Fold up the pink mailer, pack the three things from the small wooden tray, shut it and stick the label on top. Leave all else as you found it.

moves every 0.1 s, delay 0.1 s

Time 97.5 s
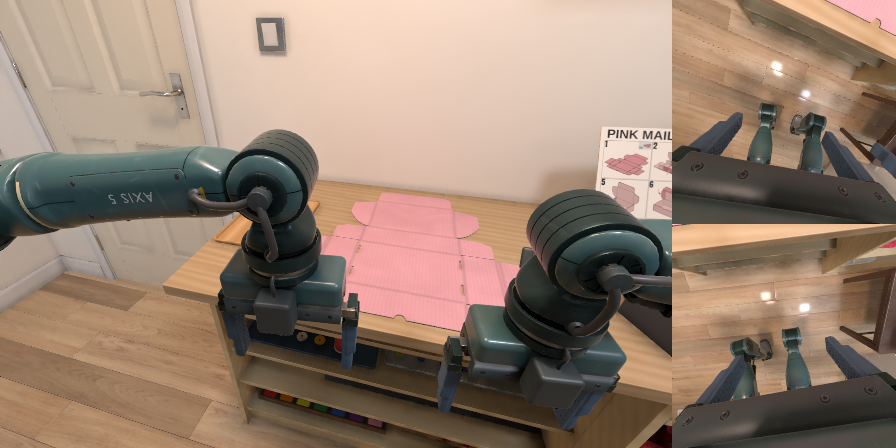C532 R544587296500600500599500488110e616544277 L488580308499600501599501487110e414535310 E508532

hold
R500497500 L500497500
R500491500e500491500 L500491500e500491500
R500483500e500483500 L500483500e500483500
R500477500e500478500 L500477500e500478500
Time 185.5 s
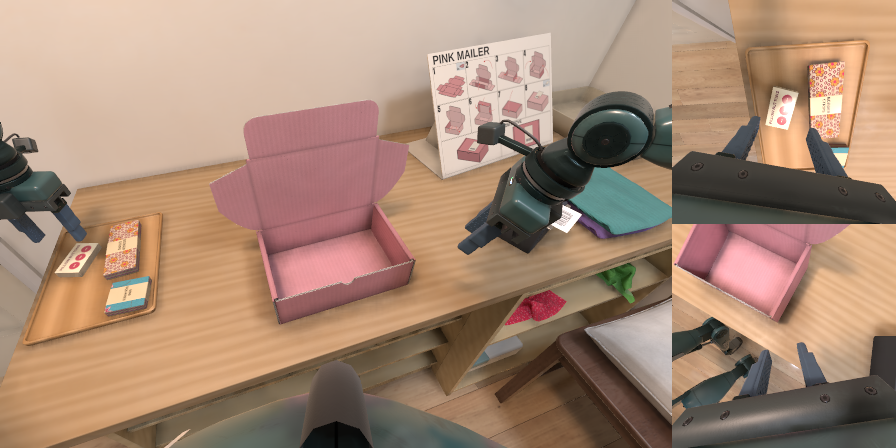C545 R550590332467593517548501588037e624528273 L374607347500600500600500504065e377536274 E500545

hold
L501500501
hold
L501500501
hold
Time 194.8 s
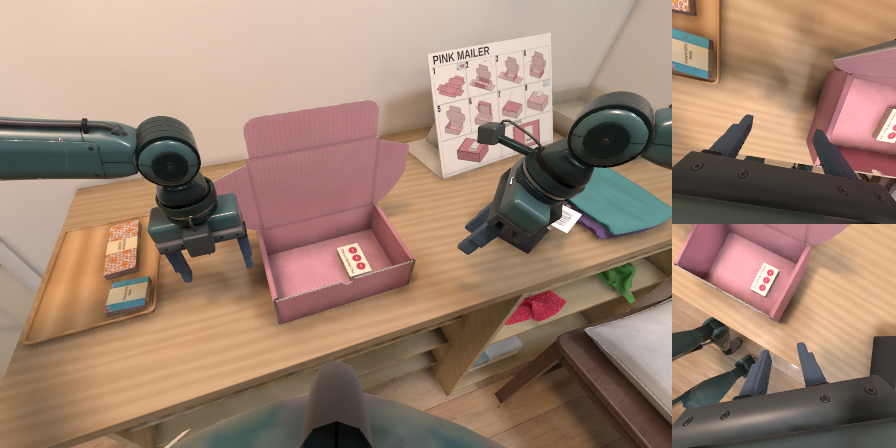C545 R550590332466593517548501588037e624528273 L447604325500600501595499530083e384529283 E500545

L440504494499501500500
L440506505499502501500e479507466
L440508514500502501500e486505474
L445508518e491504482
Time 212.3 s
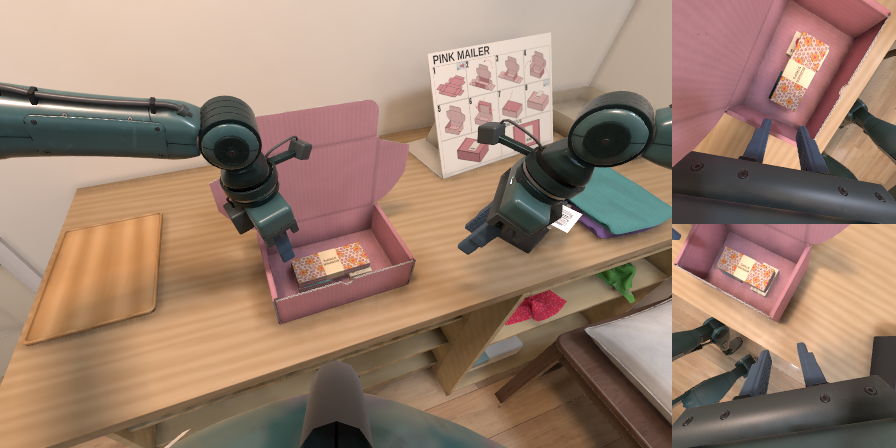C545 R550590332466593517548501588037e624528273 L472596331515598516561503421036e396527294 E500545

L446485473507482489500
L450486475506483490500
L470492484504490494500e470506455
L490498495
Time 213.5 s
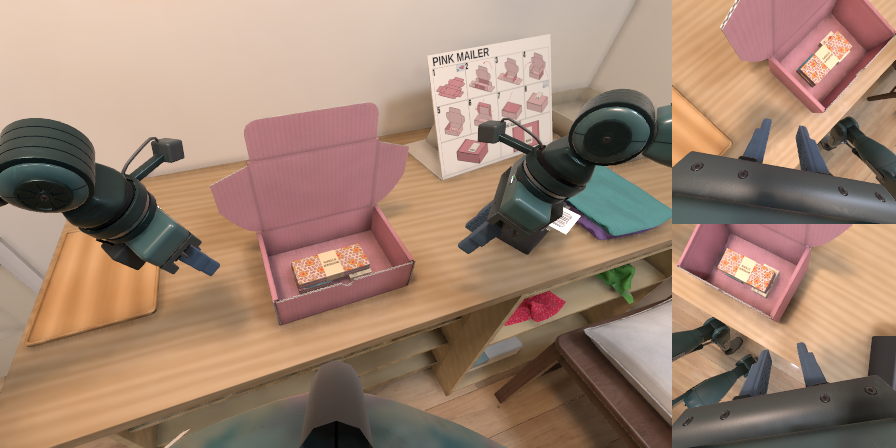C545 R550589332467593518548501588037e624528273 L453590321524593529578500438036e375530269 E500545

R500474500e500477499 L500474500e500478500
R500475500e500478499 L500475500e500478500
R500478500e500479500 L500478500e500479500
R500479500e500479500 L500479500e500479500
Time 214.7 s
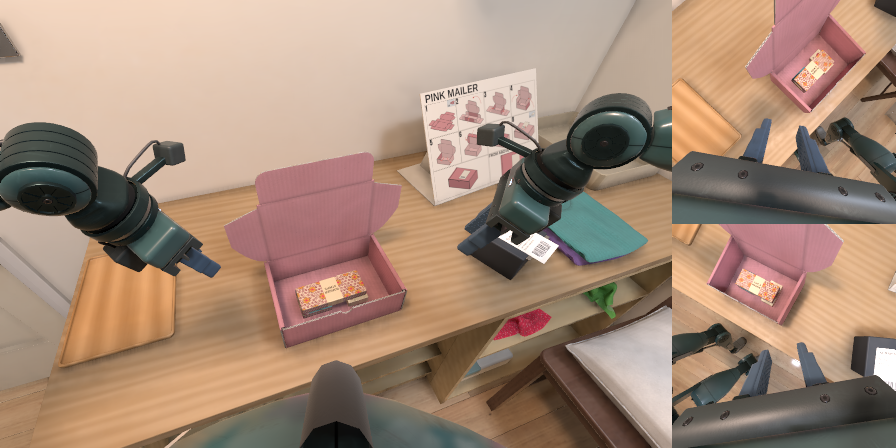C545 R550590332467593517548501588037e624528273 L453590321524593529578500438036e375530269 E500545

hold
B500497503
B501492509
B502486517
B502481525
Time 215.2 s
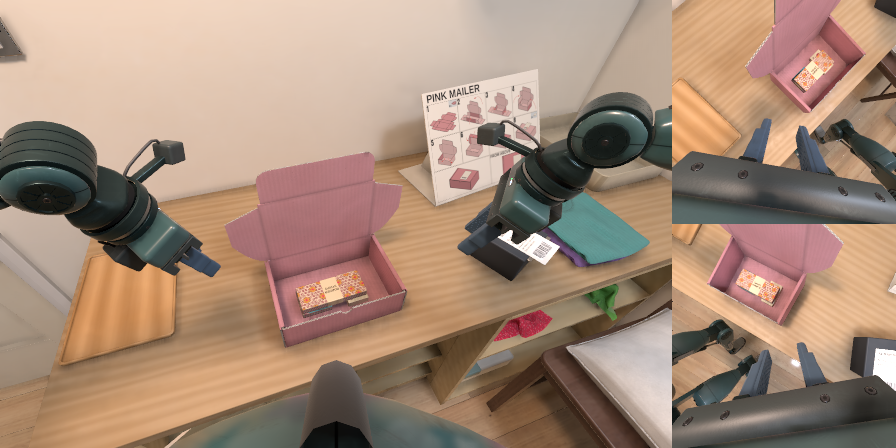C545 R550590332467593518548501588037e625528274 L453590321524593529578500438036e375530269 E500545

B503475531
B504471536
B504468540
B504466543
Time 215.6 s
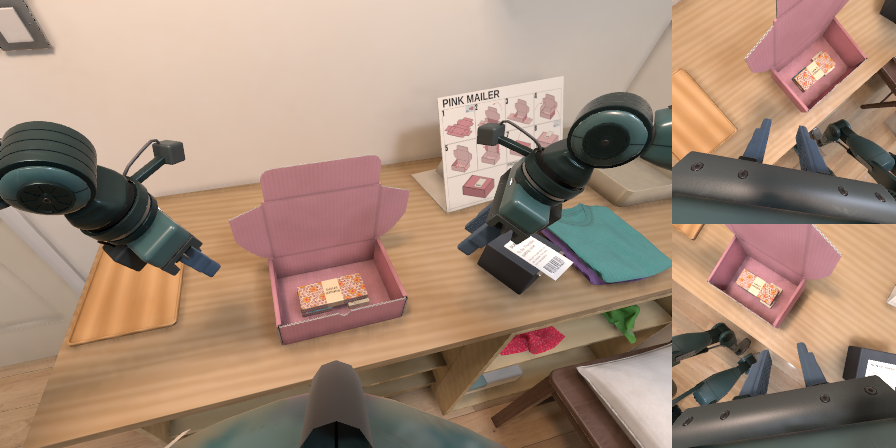C545 R550590332467593517548501588037e625528276 L453590321524593529578500438036e376530267 E500545

B504466543
B505466543
B505468541
B504470538
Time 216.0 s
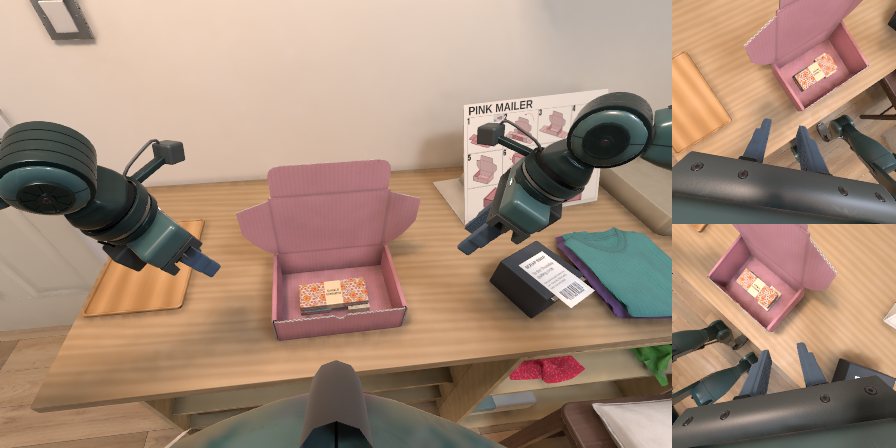C545 R550590332467593517548501588037e625528276 L453590321524593529578500438036e376530267 E500545

B503474533
B502479527
B502485520
B501490512
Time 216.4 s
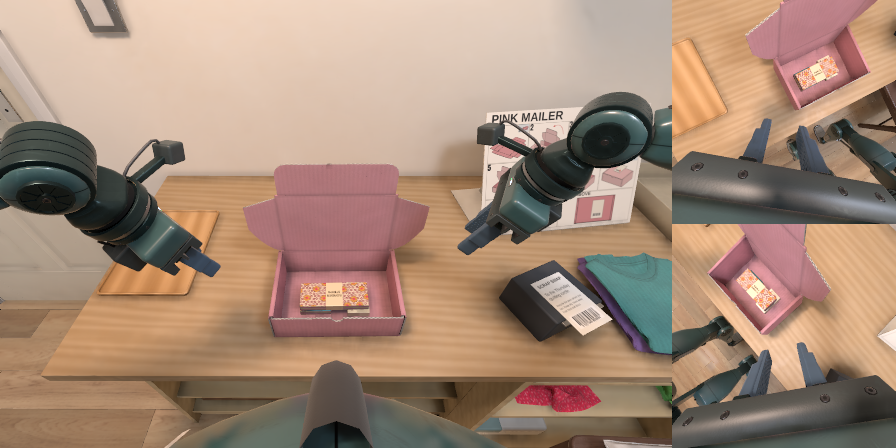C545 R550590332466593517548501588037e624528274 L453590321524593529578500438036e375530268 E500545

B500496505
hold
hold
hold
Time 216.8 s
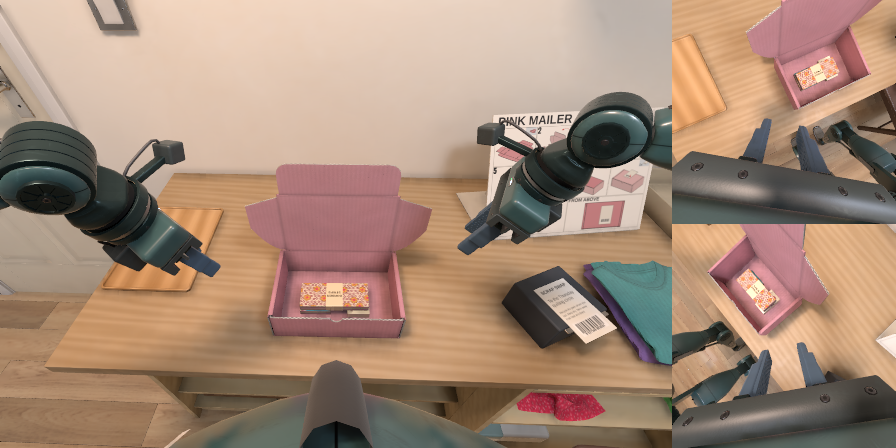C545 R550590332467593517548501588037e624528274 L453590321524593529578500438036e375530269 E500545

hold
hold
hold
R502506513501493504500 L498504521502513496500
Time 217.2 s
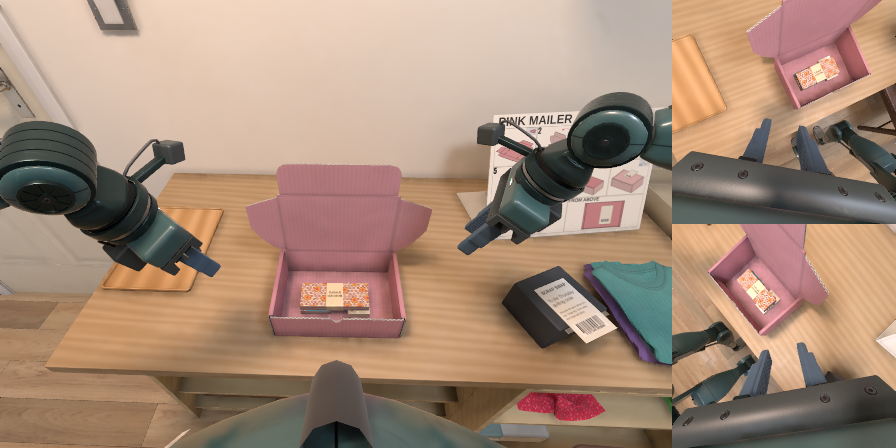C545 R550590332467593517548501588037e624528273 L453590321524593529578500438036e375530269 E500545

R505511527502487507500 L496509541503525493500
R505514533503484508500 L494512550504529491500
R503513532503484509500 L494511549505530491500
R501511531503484509500 L496510547505531491500
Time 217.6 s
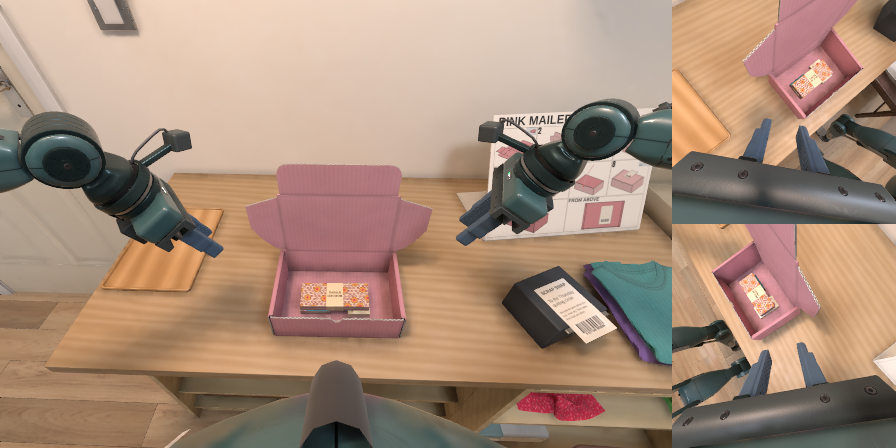C545 R551595343454588513530502595037e622534279 L451594338542588522552496415036e377535274 E500545

R497510532503484509500 L500510546505530491500
R494509531503485508500 L505510545505528492500e531516539
R494508529503486507500 L509510542505527493500e538517540
R496505519503490505500 L508507528504518495500e530513529
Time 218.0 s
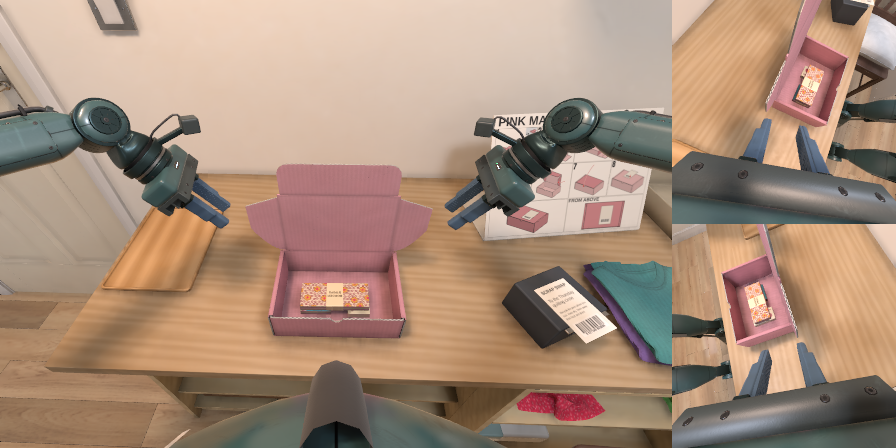C545 R549598357441581504507501600037e613541289 L452598357559581505510499401036e390543290 E500545

R498502508e493502507 L504504511502507497500
hold
L499499499
L499500500500500501500
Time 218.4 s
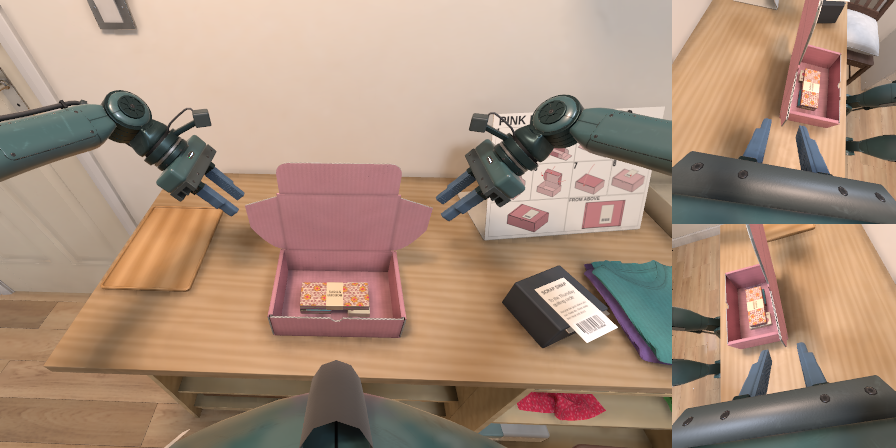C545 R549599360439579502501499600037e611541291 L453599362562578500499501400036e393544294 E500545

hold
R498502500500500500494 L502503500500500500495
R491511500 L508511500
R484519501500500500490 L513519500500500500489
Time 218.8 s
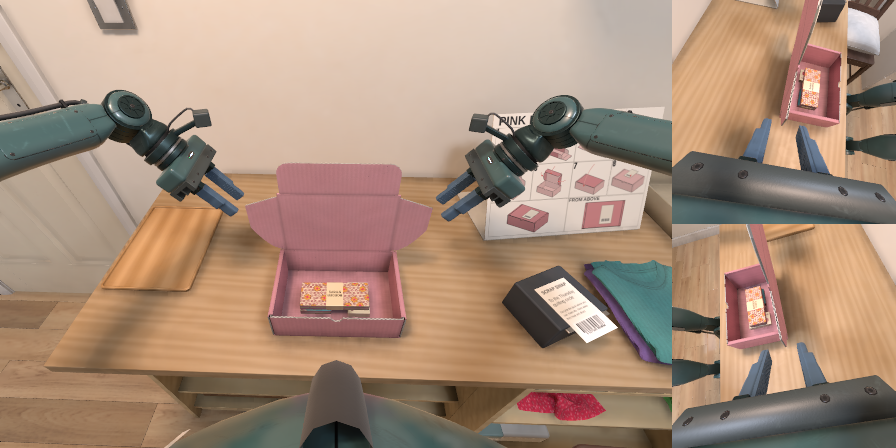C545 R548599360439579502501499600034e611541291 L453600362562579500499501400036e394544294 E500545

R482522501 L516522500
R484519501501500500476 L514519499500499500464
R491510500 L508510500
R498502500500500500500
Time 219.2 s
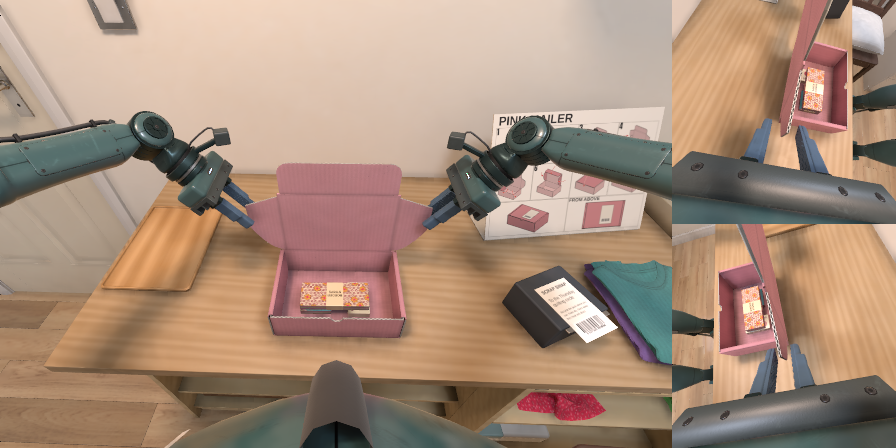C545 R541608361439579502501498600011e607546294 L460609362562579500499501400025e397549295 E500545

R500500500
hold
hold
R500500498501503500500 L500500498501497500500
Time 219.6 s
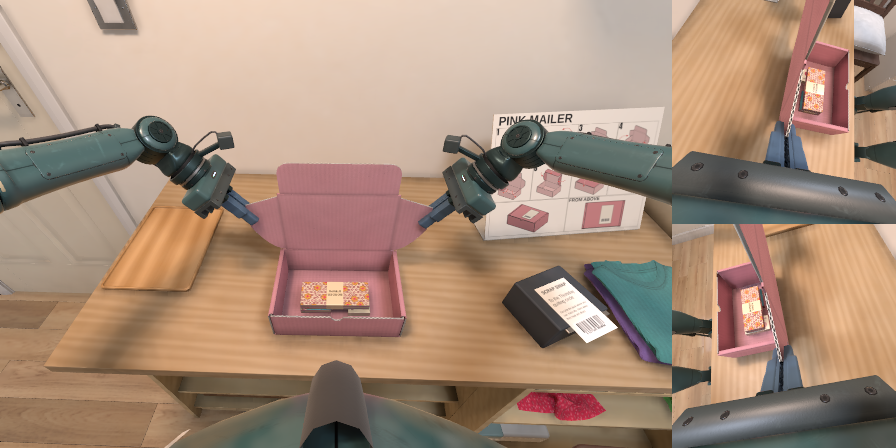C545 R541608361439579502501499600002e607546295 L460609362562579500499501400002e397549296 E500545

R499501493502514500500e515491488 L500500493502486500500
R498501488503523501500 L501501488502476500500
R496502486504527501500 L502501486503473500500
R496502487503526501500 L503502487502474500500e482481483
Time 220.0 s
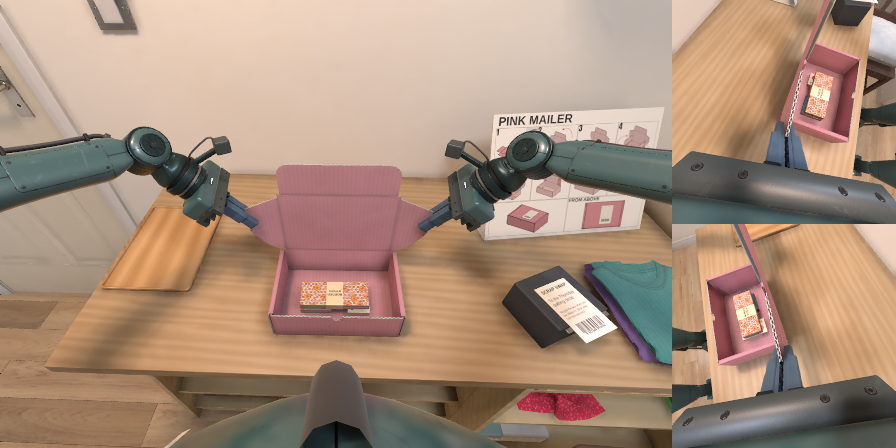C545 R540609357441578519525495597002e615541287 L460609359560578518524505403002e387545287 E500545

R495501490502522501500 L504502489501478499500e491480492
R495501492502518501500 L504502492500482499500e496484497
R495501493501516501500e500492499 L504502493500484500500e498490499
R494502492501516502500e504509496 L505503492500483499500e497501498
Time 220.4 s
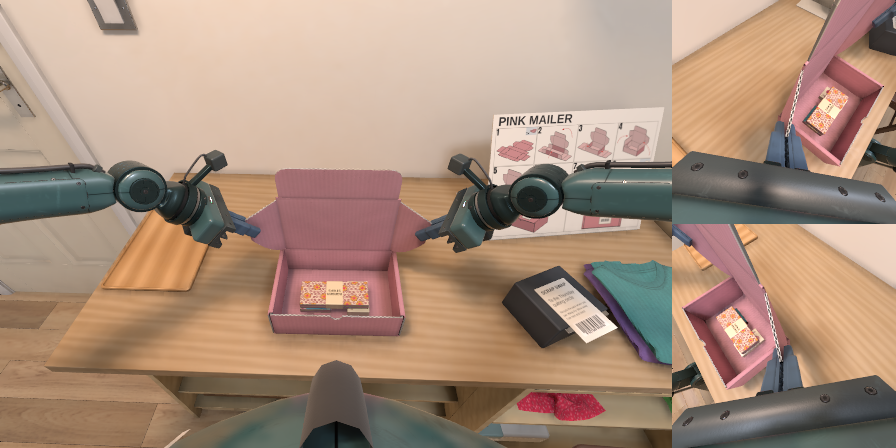C545 R539609353449576540555493584002e617535285 L462610354553575539553507415002e384539284 E500545

R494502493502517502500e504509497 L506503492500483499500e496515495
R494502493502517502500e500503501 L506503492500482499500e497522495
R492502494502520502500 L507503493501479498500
R490502494502524503500e500551496 L509503493501475498500
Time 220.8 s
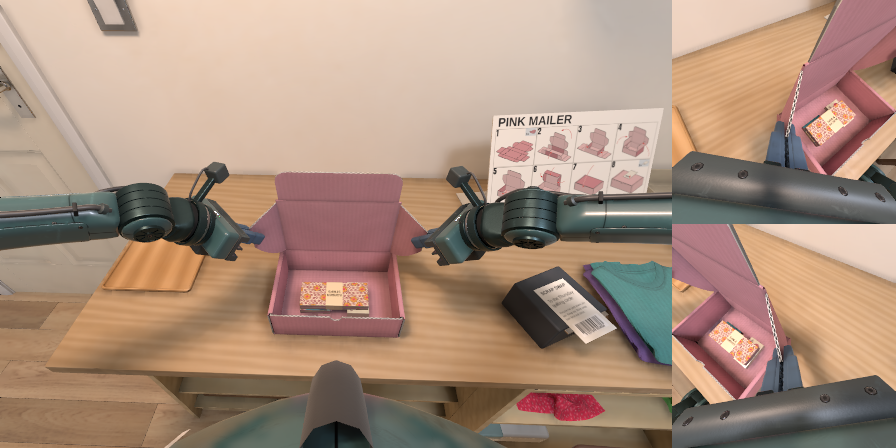C545 R536610349459574554574493566002e618540284 L464610351542573554573508432002e382547281 E500545

R489502494502527503500e493552502 L511503493501473497500
R490502495503528504500e483534512 L512503493501473496500
R488501496503527504500e476524519 L512503495501473496500
R488501497503527504500e470523522 L512503496501473496500
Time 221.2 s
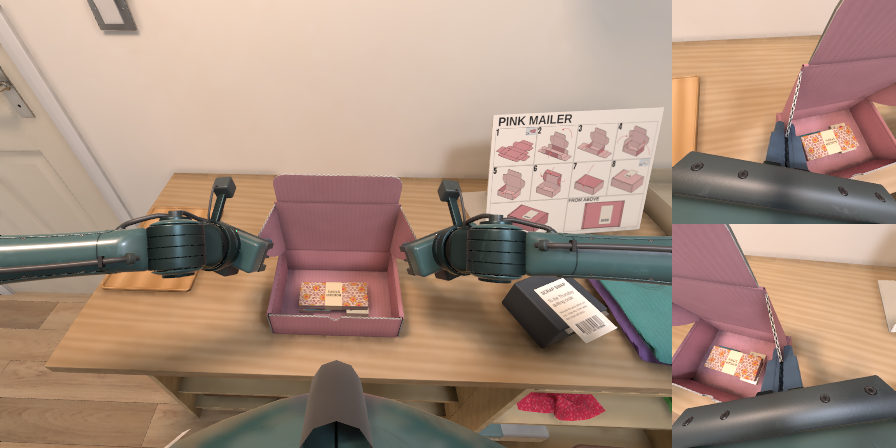C545 R532611346481570569595496531002e611556288 L468611347520569569594505467002e390557287 E500545

R488502497504527504500e466523522 L512504495502473496500
R488503497506526505500 L511505495504474495500
R491508493512520504500 L508510492510481495500
R495513488520511502500 L505515487518489497500
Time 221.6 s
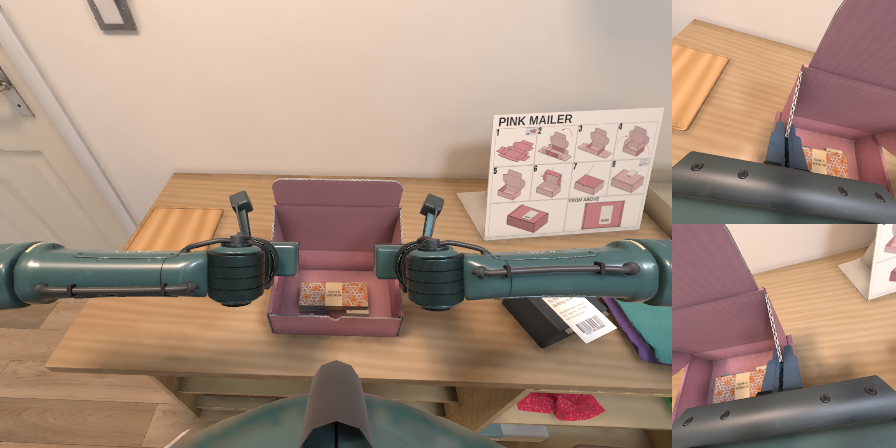C545 R527612344503566575600501496002e600564295 L473612346498565576600499503002e400565293 E500545

R498518485526504500500e486530493 L502520485524495499500e511530492
R499520486527500499500e488528491 L500523486526499500500e511528489
R501522488527496497500e489525490 L498524488526503502500e509526488
R502522489526494495500e490522491 L497524489525505505500e508522489
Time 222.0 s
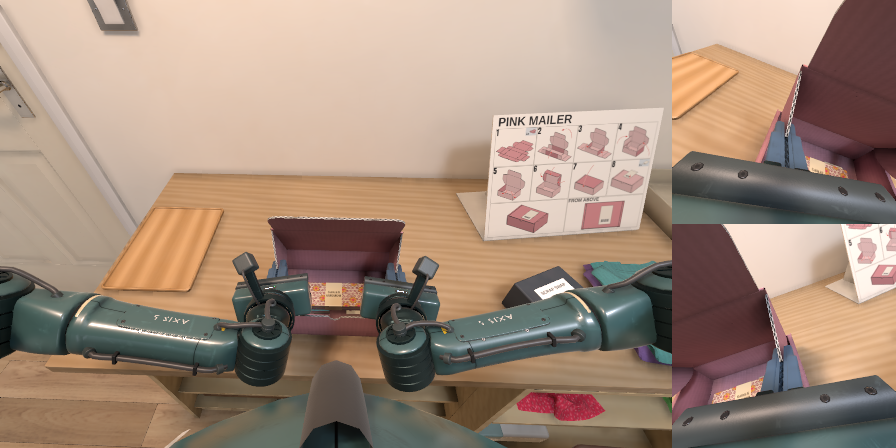C545 R526620338509531595599507488002e592579292 L474620340493531595599492509002e407581289 E500545

R502516492518495496500 L498517493517505505500
R500507496507497498500 L499508497
hold
hold
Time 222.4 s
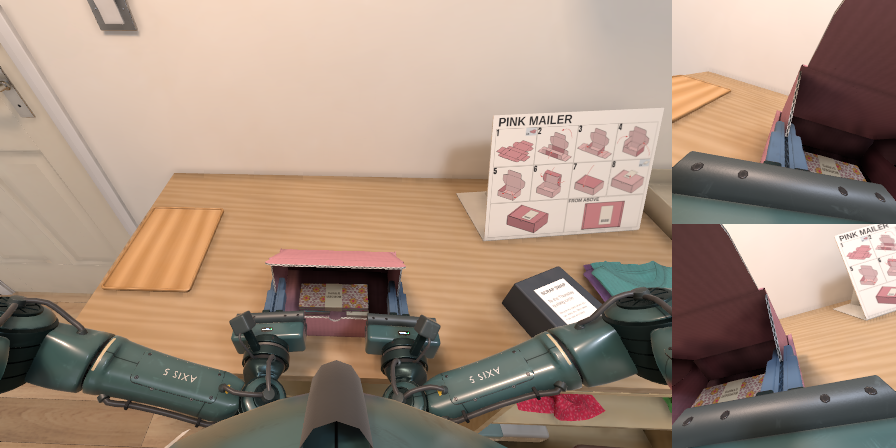C545 R527625336505511599600504495002e590583290 L473625337498510600600495502002e408584287 E500545

R499501500500499500514
hold
hold
hold
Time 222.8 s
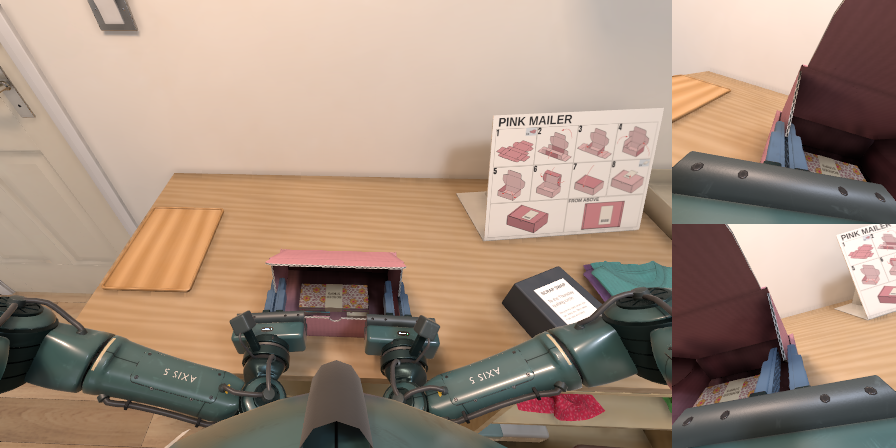C545 R527625336504511599600504496016e590583290 L473625337498510599600495502002e408584287 E500545

R501500500
R504498484e509509487
R509495461500500499524e520520469
R522492465498499496500e532507469
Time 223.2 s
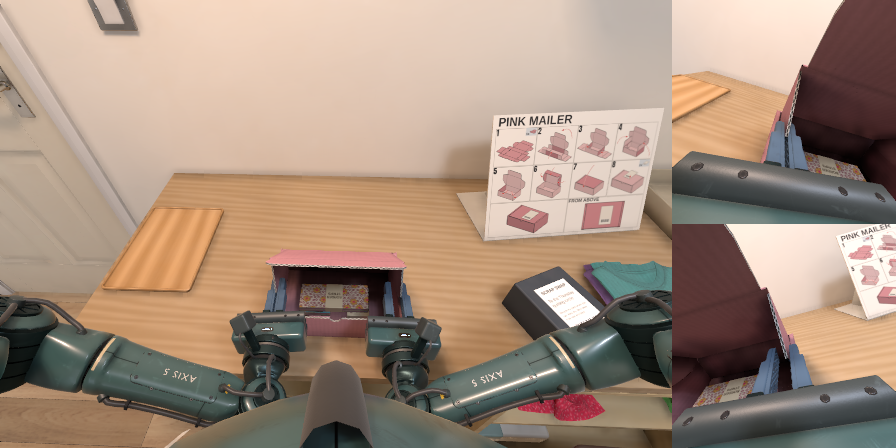C545 R527625333504511599600504496016e592585288 L473625337499510599600495502002e409584287 E500545

R534490489495496492500
R529490508489491486500
R515490515483486480500
R506489517481483476500e527451506
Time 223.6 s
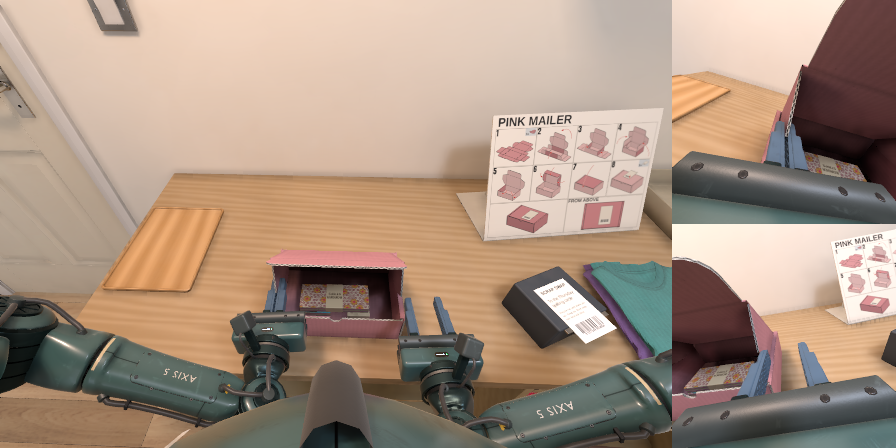C545 R539621327496523597599487507040e611574280 L473625337499510599600496502002e408584287 E500545

R504489517480482475520e520450507
R503488516479481476500e514448507
R501485513479481477500
R498481510480480479500
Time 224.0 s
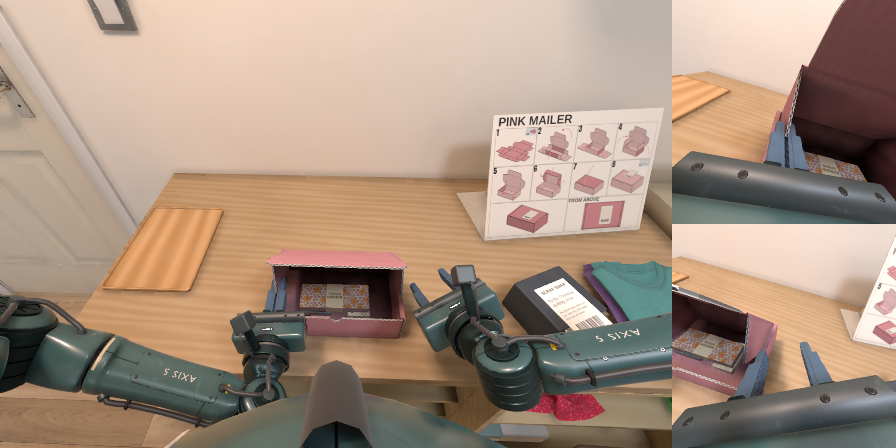C545 R540616333486550585585463536049e617557282 L473625337499510599600496502002e408584287 E500545

R495478507480479482500
R493476505481479483500
R493475504481479483500
R494474503481480483500e483458511
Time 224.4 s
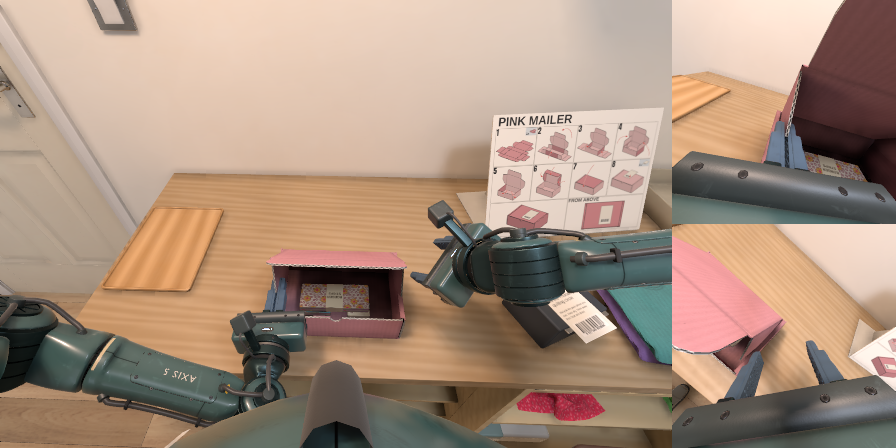C545 R538605336481579558551458575060e615530287 L473625337499510599600496502002e408584287 E500545

R494472503480479483500e480466512
R491472502479478483508e472471517
R479476501480481486500
R465483499482486489500
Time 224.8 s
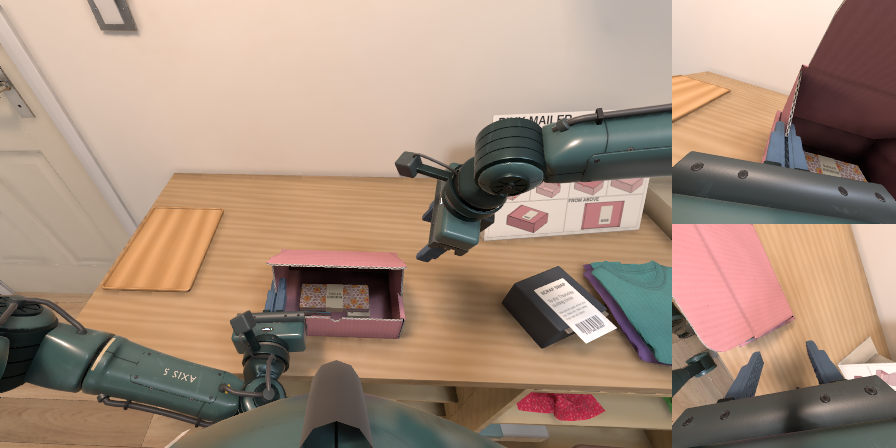C545 R535594338488594532519471594062e607520291 L473625337499510599600496502002e408584287 E500545

R451490497484492493500
R441496496487497496500e441498528
R437499496488499498500e437502524
R440501497489500498500e438508519
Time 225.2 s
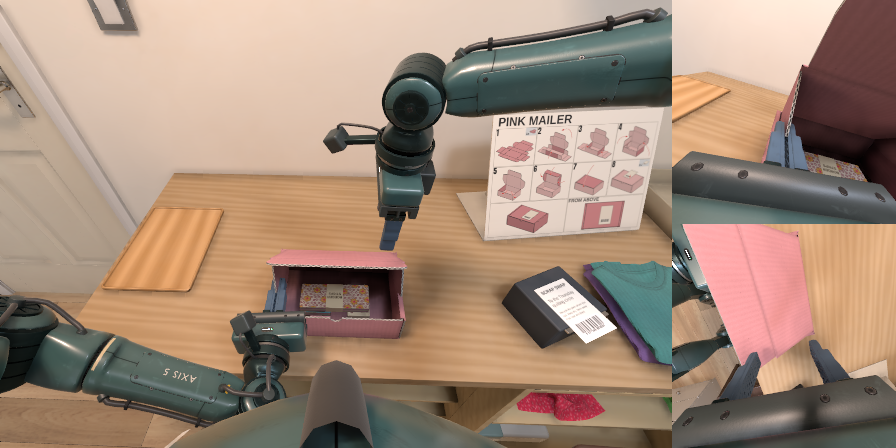C545 R512588336497600505503495600068e577516306 L473625337499510599600496502002e408584287 E500545

R448511497491500498500e445516514
R460521497493499499500e455520510
R479526496
R495528494
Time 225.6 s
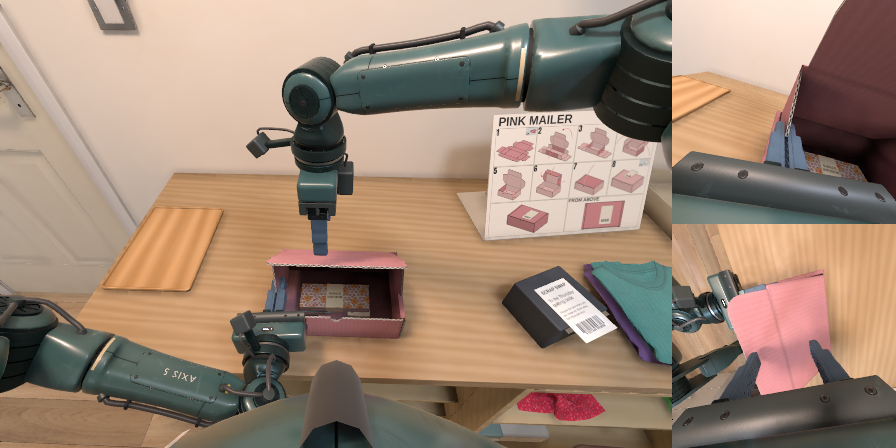C545 R491594334500600491502509600068e559523311 L473625337499510599600496502002e409584287 E500545

R501528493
R502530497502500500500
R502530506506500499500
R502526512512500499500e496501500
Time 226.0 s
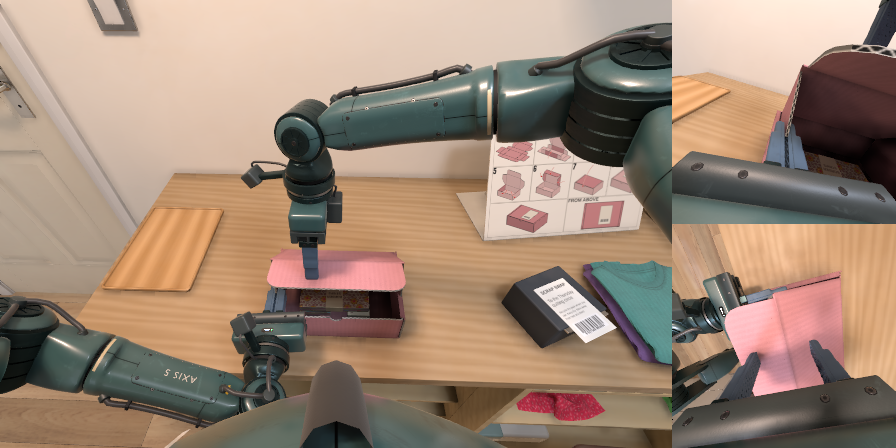C545 R490605332499600492502508600069e558529312 L473625337498509600600496502002e409584288 E500545

R501517513519500499500
R501508512523500500487
R501504510524500500500
R501502511524500500479
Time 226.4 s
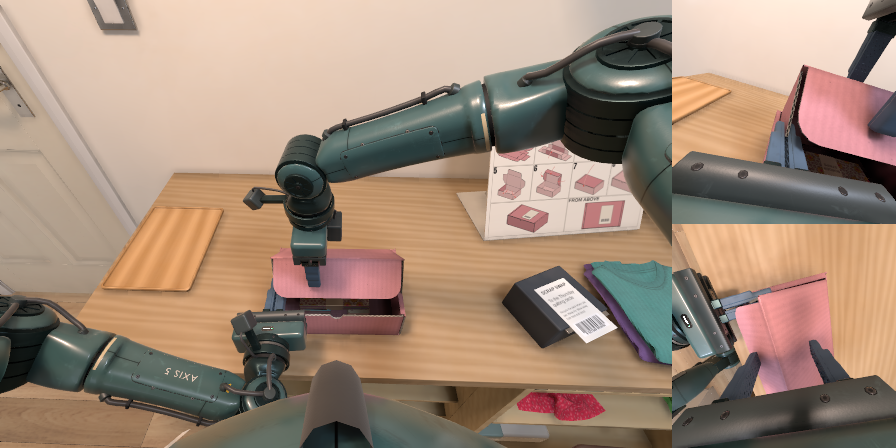C545 R491611336500598518502482598060e556524311 L473625338498510600600497503002e409584288 E500545

R500500511524500500500e486484496
R500498510521500500483e485487496
R500498506512500500500
hold
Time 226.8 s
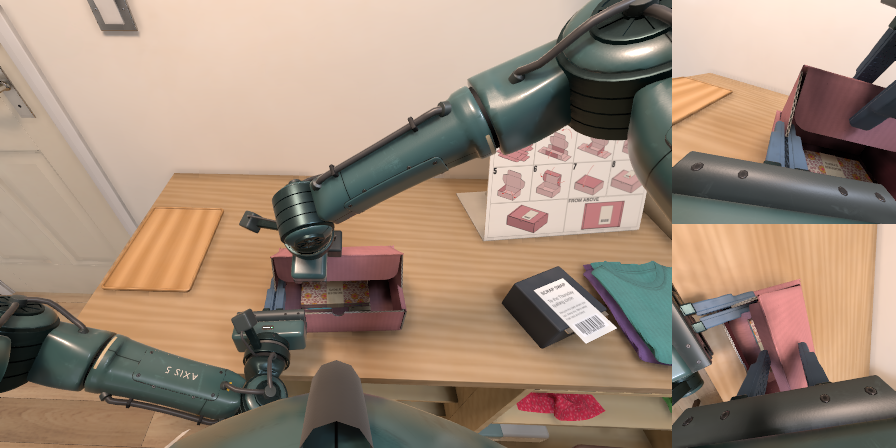C545 R491612338501590544502456590036e552519309 L473625338497510599600497503002e409584288 E500545

hold
R500499503501501500490
R500500502502501500500
R500501499502500500500
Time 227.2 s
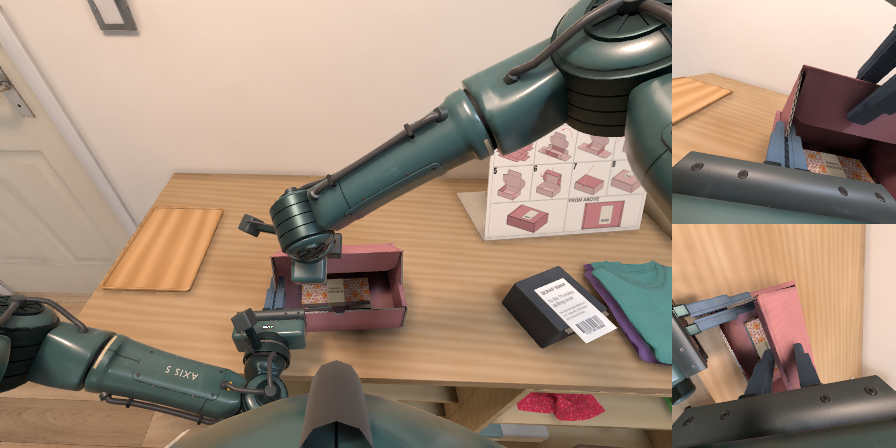C545 R491611339501588548502452588023e551519309 L473625338497510599600497503002e409584288 E500545

hold
hold
L500500500500500500500
hold
hold
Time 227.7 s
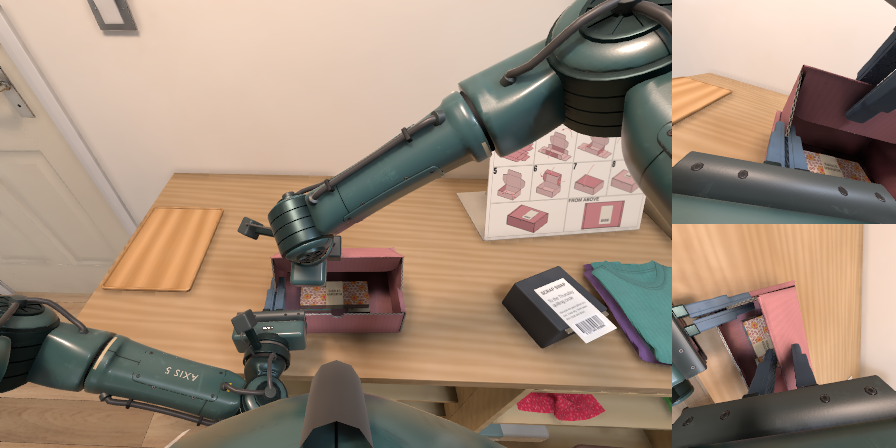C545 R491612339502587549502451587023e550519309 L473625338497510599600497503002e409584287 E500545

hold
hold
R500500501501500501503 L500500500500500500514
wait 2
R501500501500500500497
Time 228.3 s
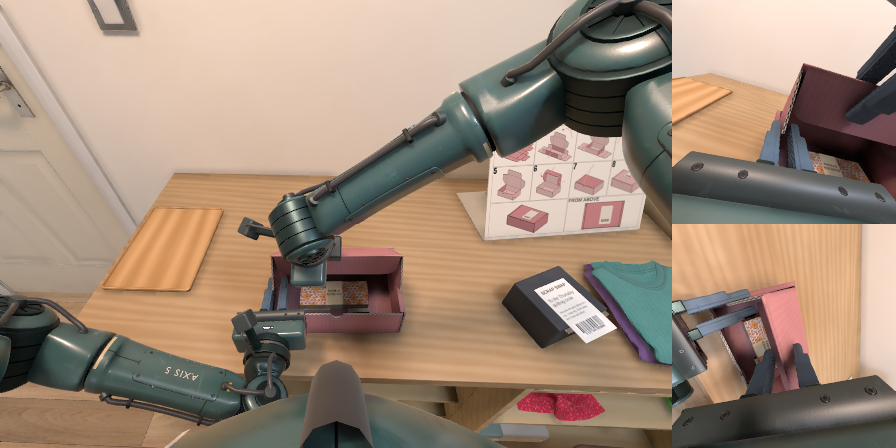C545 R491612339501587549502451587026e551519309 L473625337497510599600497503016e409584287 E500545

L497499488500501500500
L491497466499503500500
R501500500500501500509 L478495464497504500514
L463493485495505500500
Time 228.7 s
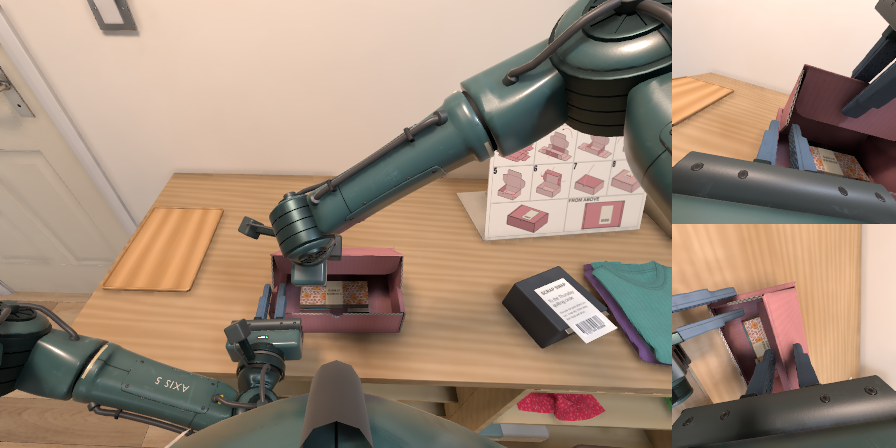C545 R491612339501587549502451587026e551519309 L471624331499511599600497501016e406585285 E500545

R500505497503500499500 L460493506488509500500
R499513491509500499500 L470495516478515499500
R499519487514500499500 L480495518471518498500e455434479
R499521487515500500500e483525503 L483494516469519498500e465436477
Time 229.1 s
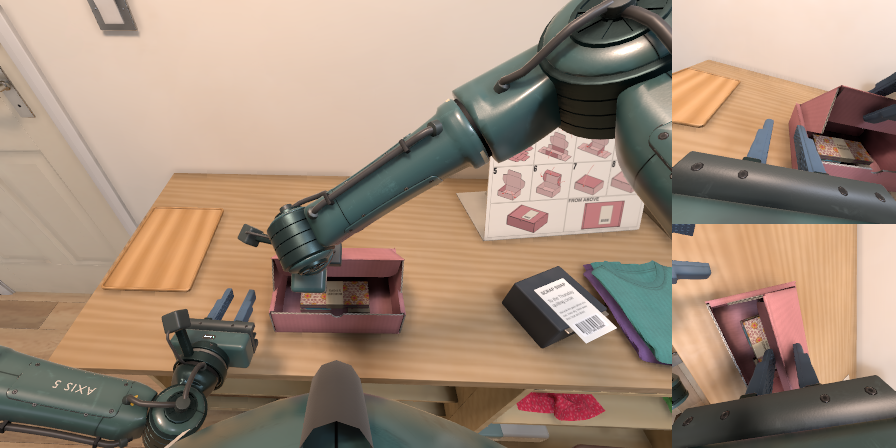C545 R491614337502584555502445584027e548520309 L457622330513530594599496488030e385568277 E500545

R499520489513499501510e490532504 L487494514471516497500e479447483
R499516491508499501500e495528503 L493494513475510497500e494459498
R499513494505500500490e498522502 L497495512478505498500e504461514
R499511494501500500493e500518502 L498497511479503499500e514460522
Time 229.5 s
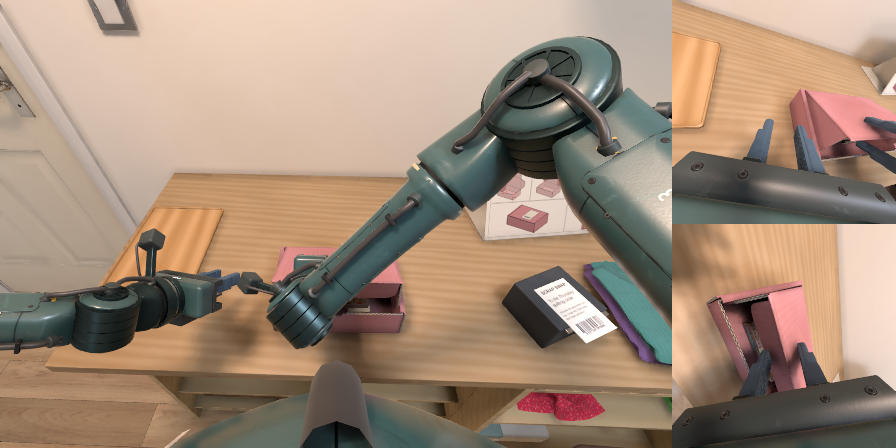C545 R491622333502571570502430571038e543533311 L450619337534567566594481471030e376540272 E500545

R499507495496500500495e506508502 L498497510482501500500e518460524
R500502497492500500500e510499502 L500497509485499500500e523461525
R500501498490500500500 L499498508486497501500e525467523
R500501498489500501500 L498498508486497501500e519477516
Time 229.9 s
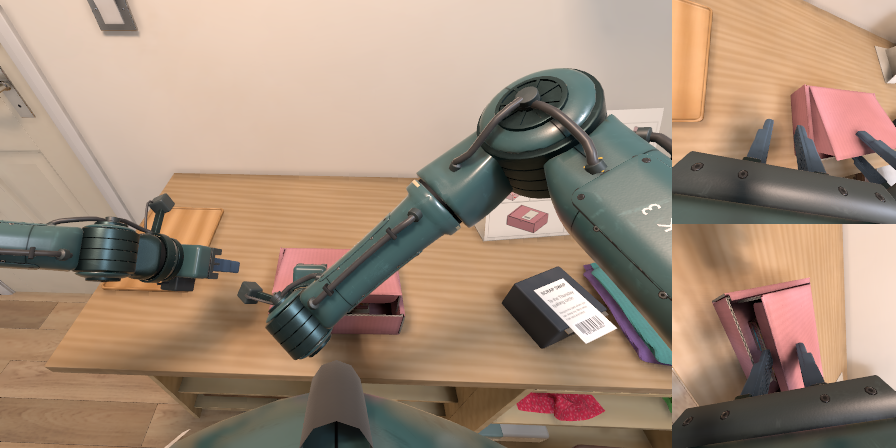C545 R491624331502575566501434575034e546534311 L450617341535581547593473476030e385524282 E500545

R500500498489500501500 L499498508486498501500e516486513
R500500497489500500500 L501498509485498501500e513494512
R500500497489500500500 L502497509483498500500e509504511
R500500496489500500500 L502496508482498500500e505512509
